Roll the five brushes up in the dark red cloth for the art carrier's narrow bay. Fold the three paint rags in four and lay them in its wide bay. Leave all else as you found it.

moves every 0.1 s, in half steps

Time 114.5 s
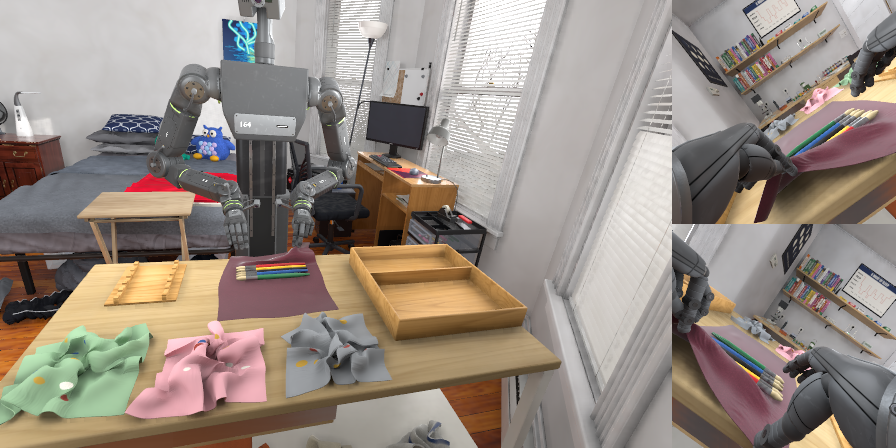C522 R441613472527587460523454414076t513496604i517584605m504586605r489584602l476584588e356572539 L479613481495588454477544587000t508450601i518461604m505437604r491464547l482465543e511572588

R487516519474506505500m500496500l500498501
R484524525469508506500t500505501i500498501m500499500
R484526525466510504500t500501500i501500500m500498500
R486530523470508504500t500499500
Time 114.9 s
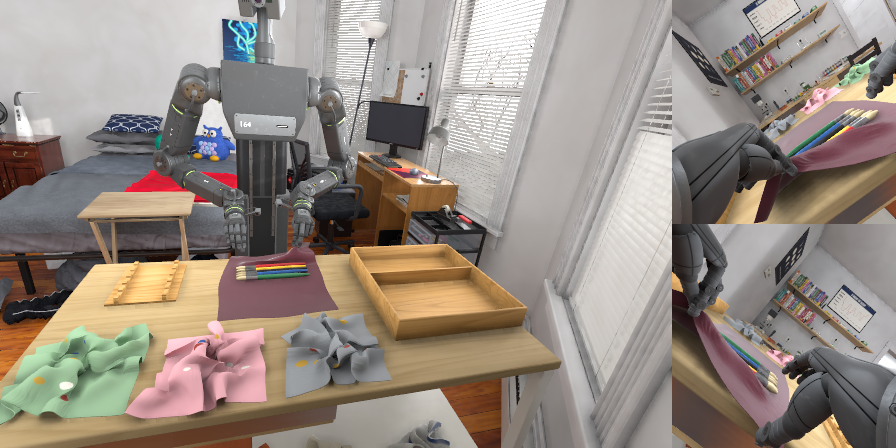C522 R439616475523580444521440422070t513499605i518581606m504583605r489582602l476582589e358572546 L479613482495588454477544587000t509450601i518461604m505437604r491464547l482465543e511572588

R489528518474508503500
R492526512480506502500i500501500
R495524507486504503500
R496526503490502502500
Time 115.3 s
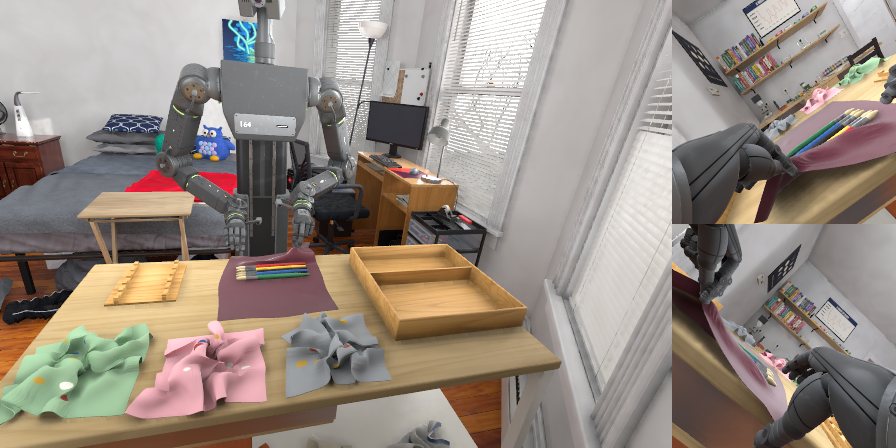C522 R437621477520573435519432429073t513497604i518582606m504582605r489582602l476582589e360573547 L479613481495588454477544587000t509450601i518461604m505437604r491464547l482465543e511572588

R498526500494502501500
R498526498496502501500
R498526498496502501500
R498526500496502501500
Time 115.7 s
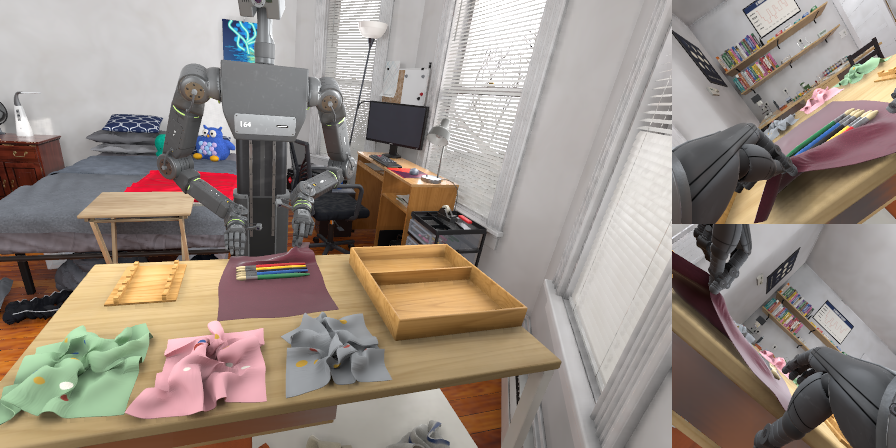C522 R437625477519572433519430431073t513497604i518582606m504582605r489582602l476582589e362574545 L479613482495588454477544587000t508450601i518461604m505437604r491464547l482465543e511572588

R498524500
R498520500498502500500
R498518500
R500514500
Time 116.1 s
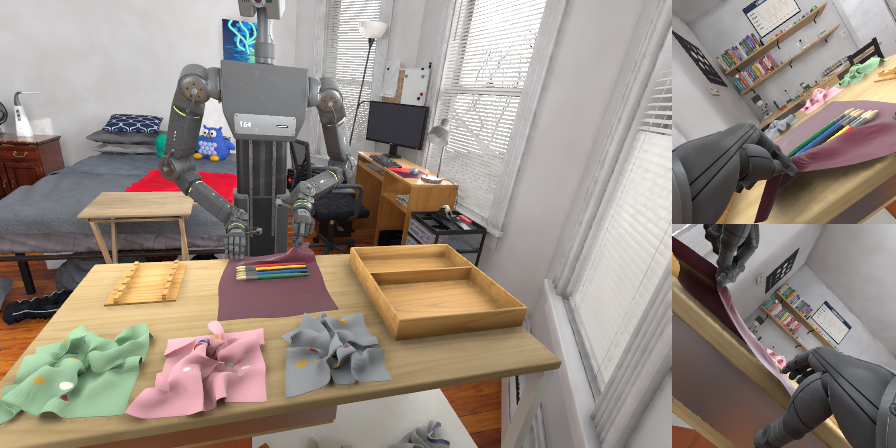C522 R437628477518571432518429432073t513497604i518582606m504582605r489582602l476582589e363575544 L479613481495588454477544587000t508450601i518461604m505437604r491464547l482465543e511572588

R500512502
R500508502
R498506502
hold
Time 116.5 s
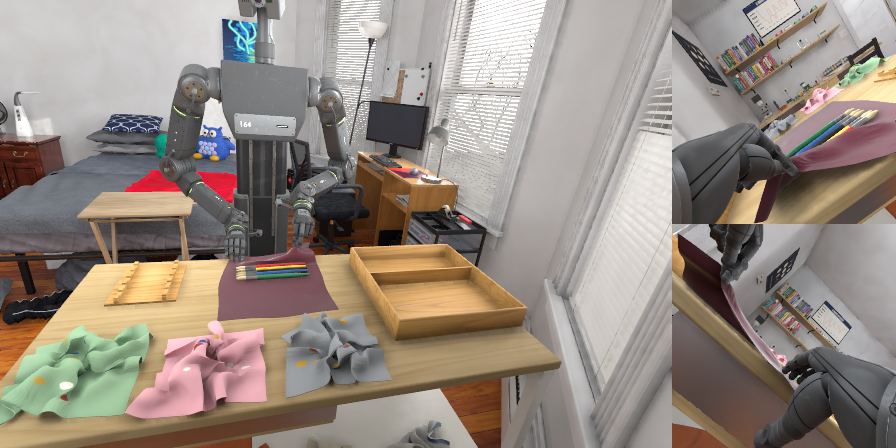C522 R437630477518571432518429432073t513497604i518582606m504582605r489582602l476582589e364575544 L479613482495588454477544587000t508450601i518461604m505437604r491464547l482465543e511572588

R498502500
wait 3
R498500502i499499500
R499500504m500499500
R497500507
R498500509
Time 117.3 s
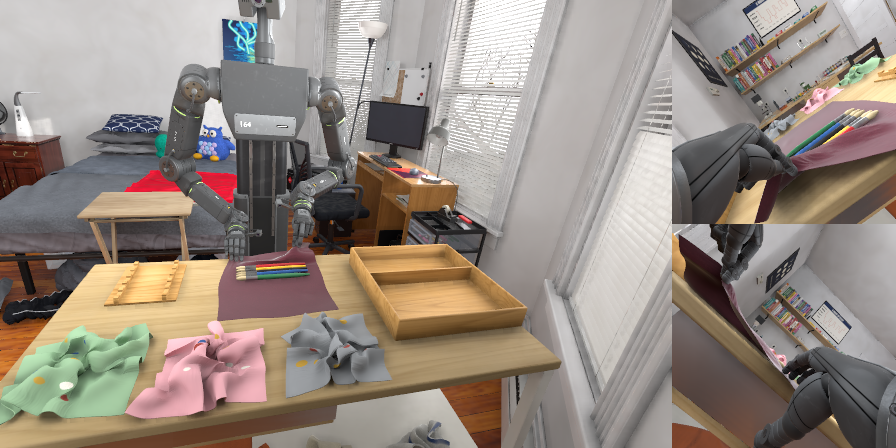C522 R436630478518571432518429432073t513497604i517582605m504582605r489582602l476582589e364575544 L479613481495588454477544587000t509450601i518461604m505437604r491464547l482465543e511572588

R498500511
R498500513m499499500
R496500513i500499499
R496500513
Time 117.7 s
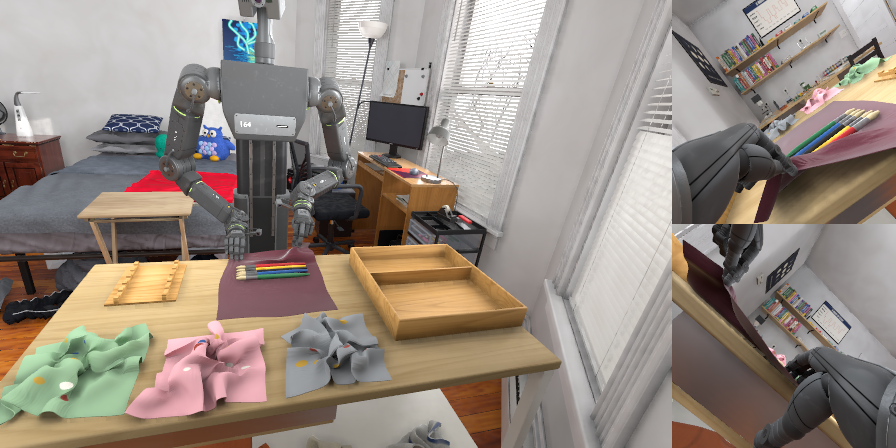C522 R436630479518571432518429432073t513497604i517582605m503582605r489582602l476582589e363575545 L479613481495588454477544587000t509450601i518461604m505437604r491464547l482465543e511572588

R498500511
R498500509m500498499
R499500506i500500501
R499496504
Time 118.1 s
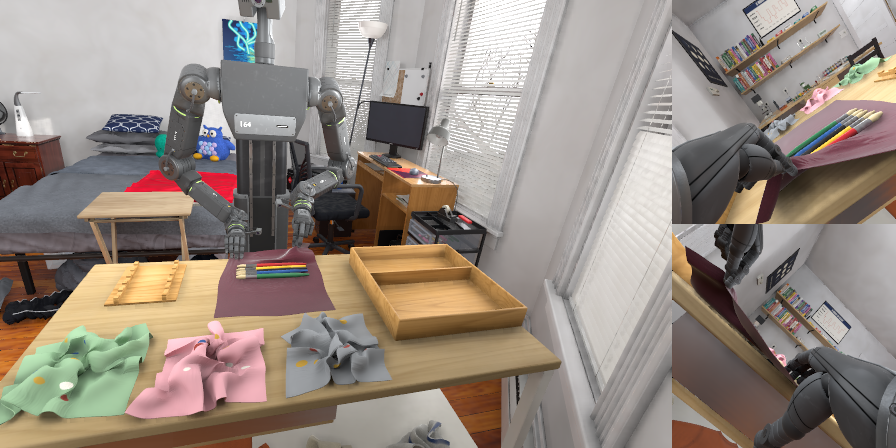C522 R435630481518571432518429432072t513497604i517582605m503582605r489582602l476582589e363574545 L479613482495588454477544587000t509450601i518461604m505437604r491464547l482465543e511572588

R499492504m501499500
R498490502
R500490502m500501501
R500492500
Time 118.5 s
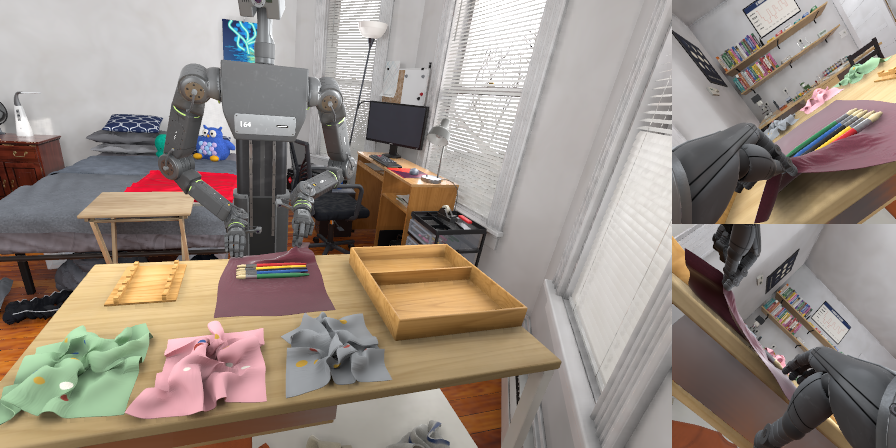C522 R435629481518571432518429432072t513497604i517581605m504581605r489582602l476582589e362574546 L479613482495588454477544587000t508450601i518461604m505437604r491464547l482465543e511572588

hold
hold
hold
R500500500496500499500t500503500i500498500m500497500r500497500
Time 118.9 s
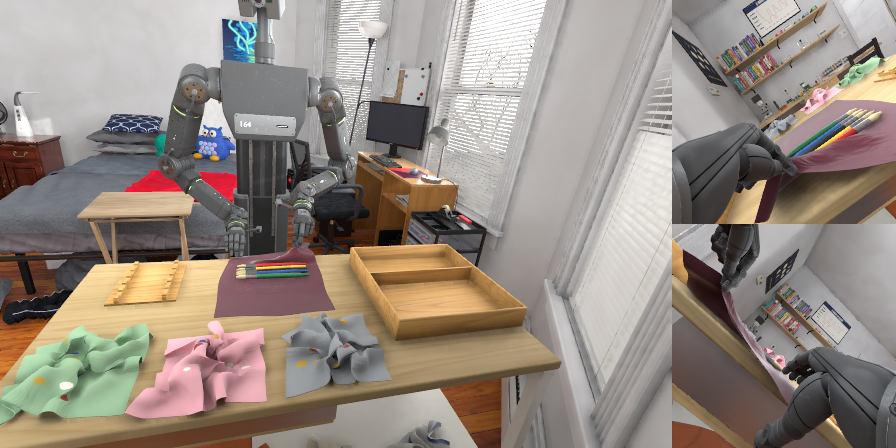C522 R435628481518571432518429432072t513497604i517581605m503582605r489582602l476582589e362574546 L479613482495588454477544587000t508450601i518461604m505437604r491464547l482465543e511572588

R500498500494500499500t500505500i500495500m500495500r500494500l501498501
R502498498487500498500t500505500
R504496497483500495500t500505500i500496500m500495500r500494500l500497501
R505494495477500494500t500505500i500496500m500495500r500494500l500496502
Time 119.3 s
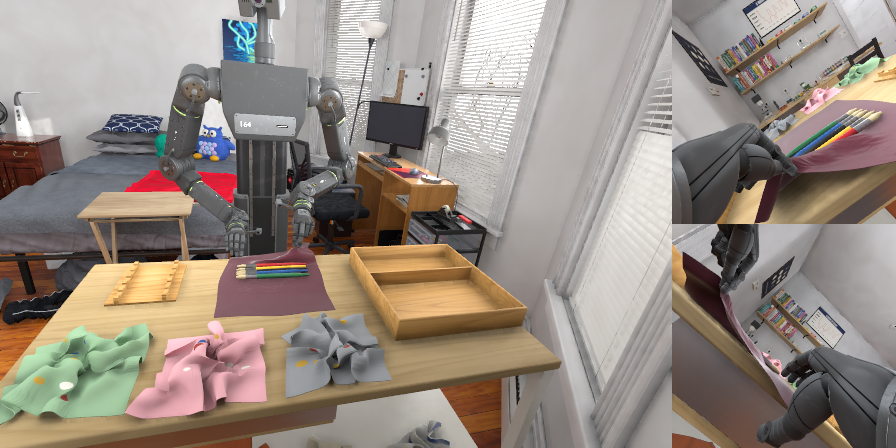C522 R436628481519565427517424437060t513503605i517576605m503576605r490575602l477579590e363574545 L479613482495588454477544587000t508450601i518461604m505437604r491464547l482465543e511572588

R505494495472500493500t500505500i500495500m500495500r500495500
R505494495470500493500t500505500i500496500m500495500r500495500l500494501
R503494495470500491500t500504500i500496500m500495500r500495500l500493501
R503494493472500493500t500504500i500495500m500495500r500495500l500494500e528512489
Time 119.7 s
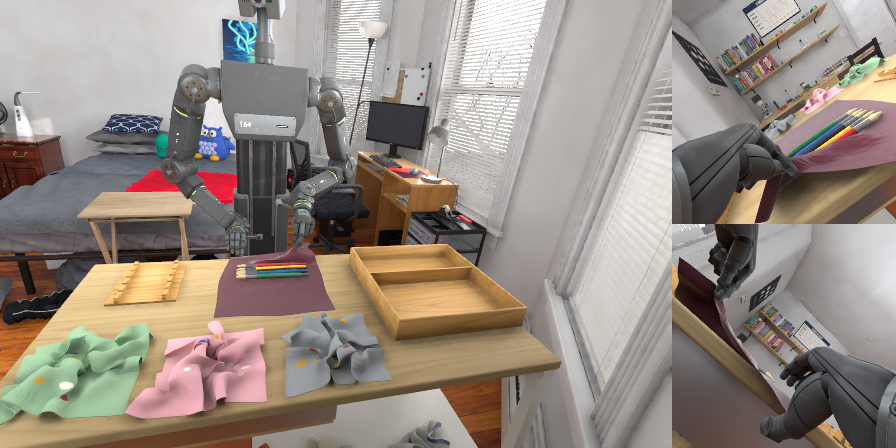C522 R436626480521551417513414450049t513508605i517570605m503569605r490568602l477571592e366576542 L479613482495588454477544587000t508450601i518461604m505437604r491464547l482465543e511572588

R503494493476500492500t500504500m500495500r500495500l500495500
R503496495481500495500t500504500i501495500m500495500r500495500l500495500e525508503
R504498497487498496500t500504500i501495500m500495500r500495500l500494500
R502498500491500498500t500504500i500495500m500495500r500495500l500495500
